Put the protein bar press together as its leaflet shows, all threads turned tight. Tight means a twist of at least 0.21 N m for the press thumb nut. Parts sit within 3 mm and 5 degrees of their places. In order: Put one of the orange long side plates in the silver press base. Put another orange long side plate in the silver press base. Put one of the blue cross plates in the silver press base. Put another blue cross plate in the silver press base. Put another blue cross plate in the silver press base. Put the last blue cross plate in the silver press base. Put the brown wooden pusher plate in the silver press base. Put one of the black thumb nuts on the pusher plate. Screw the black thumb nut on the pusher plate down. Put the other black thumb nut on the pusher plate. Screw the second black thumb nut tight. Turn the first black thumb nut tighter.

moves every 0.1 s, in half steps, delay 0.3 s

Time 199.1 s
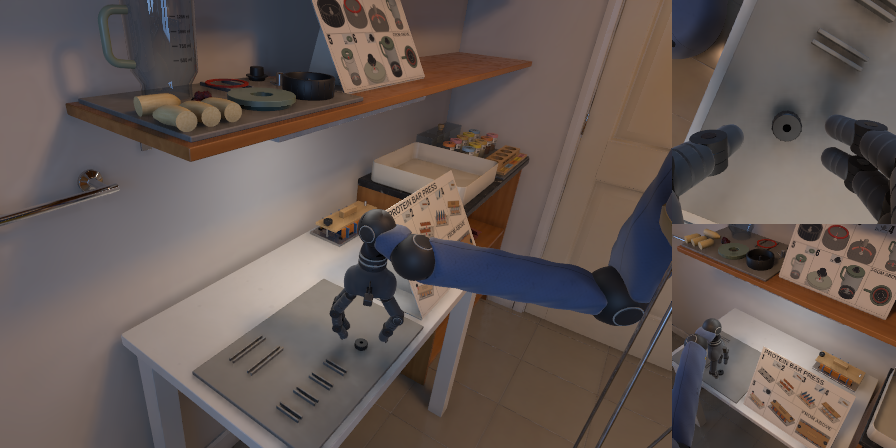C527 R526661445500600500402500519067t500454676i515544678m485544678e648619431

R501528497t500512500i500488500m500488500
R501522497t500512500i500488500m500488500
R501514497t500512500i500488500m500488500
Rt500501500i500499500m500498500
R502500499t500505498i500495498m500495498
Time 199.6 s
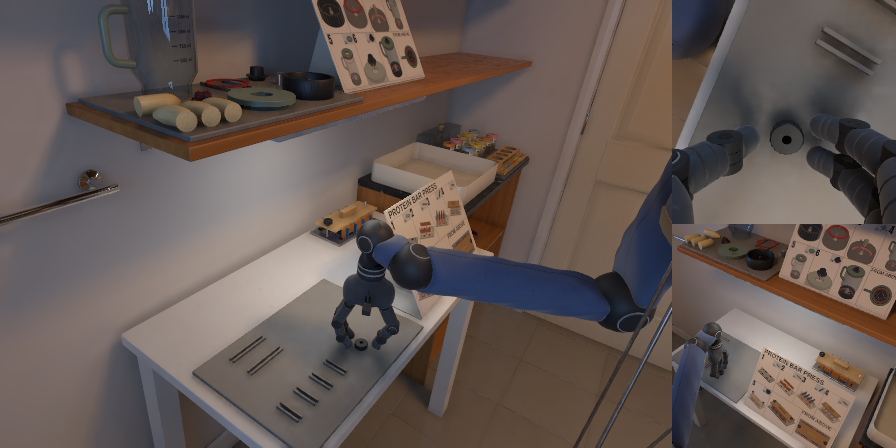C527 R526668444500600500402500519033t500472677i515527678m485527678e648620426

Rt500510496i500493497m500492497
Rt500514495i500489496m500488496
Ri500492498
R501494497t500507498i500496499m500492498
R501482497
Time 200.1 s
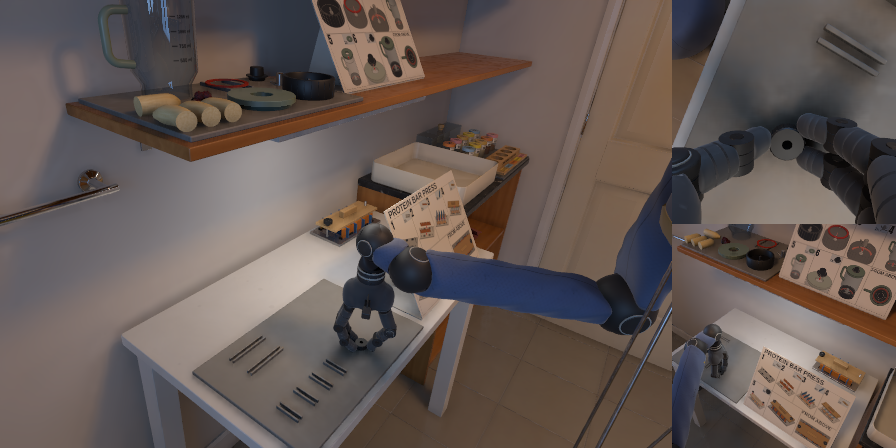C527 R526669444500600500402500519019t500479675i515519677m485522678e649620426

R502470499
R502460499
R501460497
R501472497
hold
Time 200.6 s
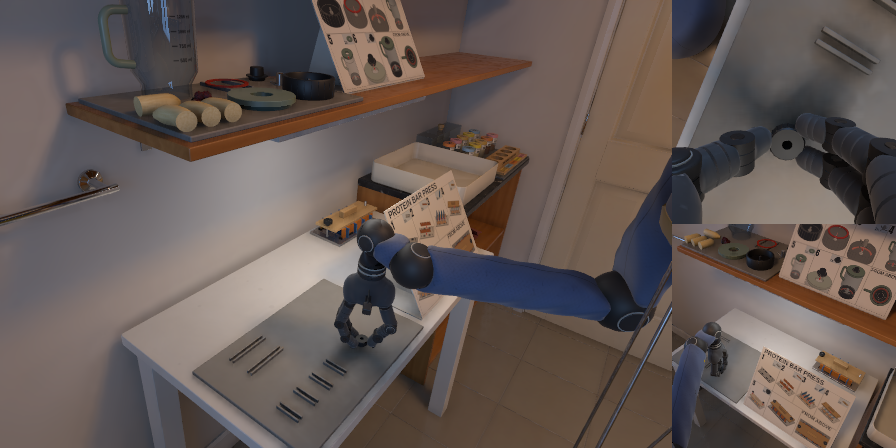C527 R526664444500600500402500519019t500479676i515519677m485521678e649619429

hold
hold
R498480501501500502500
R493460508506500506500
R482442529513498515500
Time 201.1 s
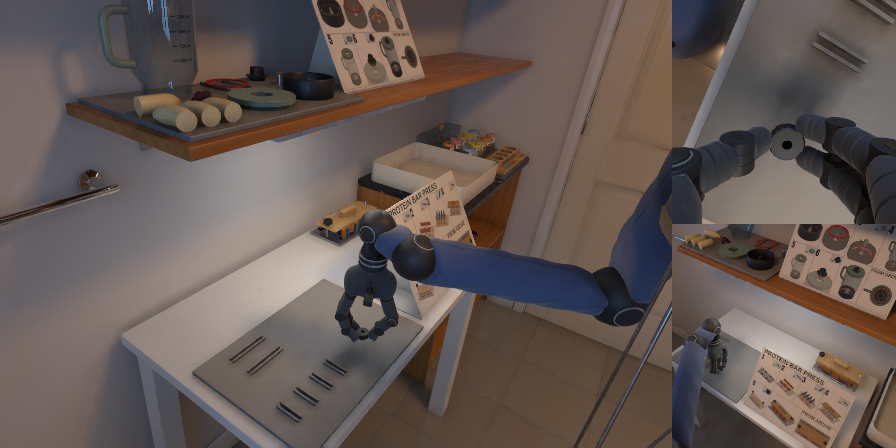C527 R526661444500600500402500519019t500479676i515519677m485521678e648619431

R471434551522494527500e516488546
R459432574530482533500i500496499e527486552
R452438586540470535500t500509497i500494499m500491497e535484549
R446444597548462528500t500511496i500493498m500490496
R448450603550456520500m500489496
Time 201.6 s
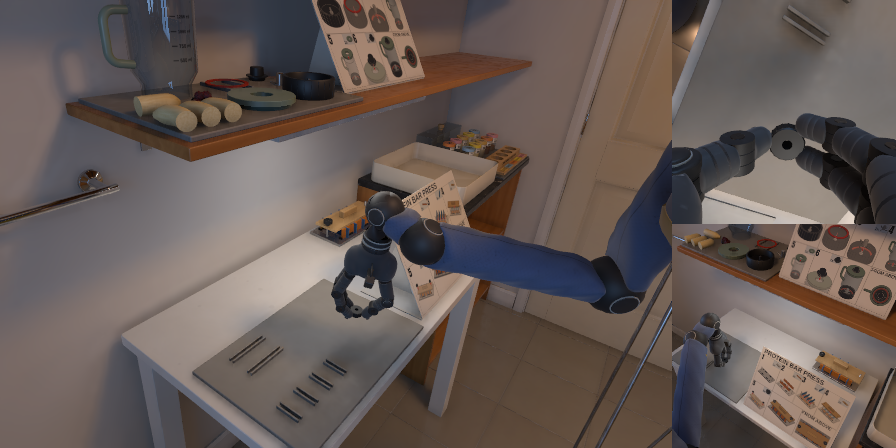C527 R519647455483598514402481512019t500479676i515519677m485521678e651616442

R447458610551452508500t500512496i500493497
R448466612549452498500m500489497
R451472617546450488500
R456480618543448478500
R462488620540448469500
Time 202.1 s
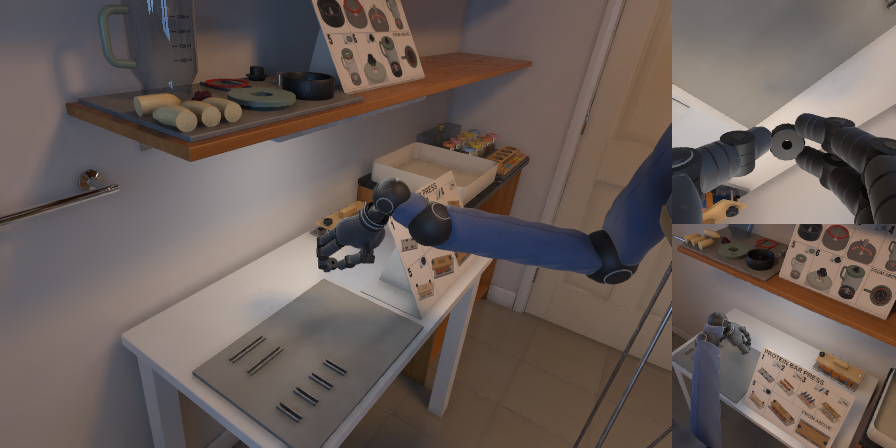C527 R506637480462584539409473469018t500479676i515518677m485521677e655611456

R467492626538448465500
R473498628531448462500
R481504630528450459500e449500499
R487510629519450457500e435500495
R496518628513452454500e422498496
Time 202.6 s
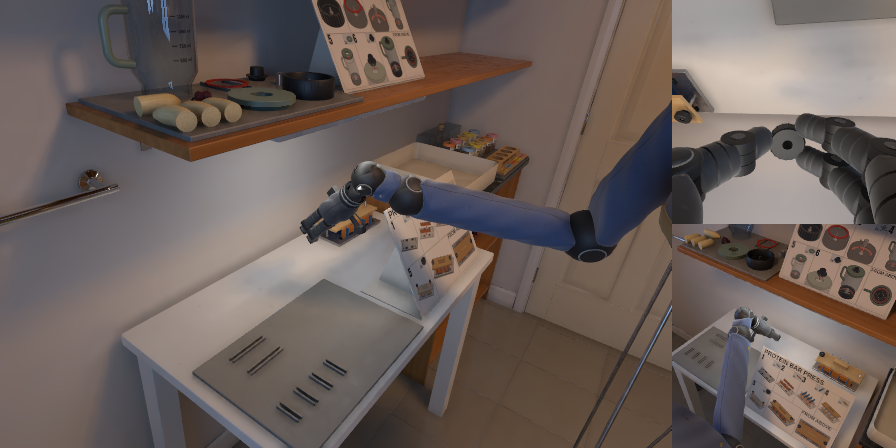C527 R495634517462578550436516425018t500479676i515518677m485521678e647605470

R505522628502456455500
R512526619492460457500
R515526609480464461500
R517524596473470465500e352458505
R520524585468476467500e355440519
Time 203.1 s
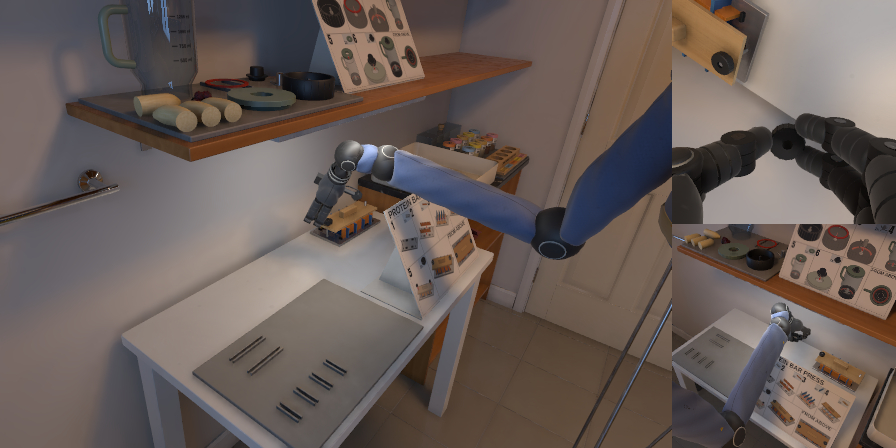C527 R495640551474587541484538409018t500479676i515518677m485521678e625604468

R523520581465484469500e370422546
R521514566466492476500
R517508550471498482500
R514500533481500487500
R511496519489502492500
